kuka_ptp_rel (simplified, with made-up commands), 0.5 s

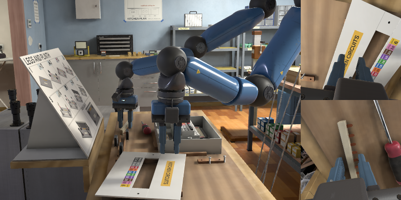R joints -16 56 26 0 -81 117, 691 -41 33, 2 0 -100, -98 20 -2, 29. L joints 28 34 81 0 -114 61, 562 472 113, 3 2 -100, 100 -1 3, 25. Torso joints 706. Base. Camera 645 1301 414, -4 -98 -20, -100 5 -1

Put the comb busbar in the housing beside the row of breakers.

R: PTP_REL {A1 0.02, A2 -0.27, A3 0.39, A4 0.14, A5 0.26, A6 -0.04}
R: GRIP(0.0)
L: PTP_REL {A1 0.01, A2 0.02, A3 -0.07, A4 0.01, A5 0.03, A6 -0.01}
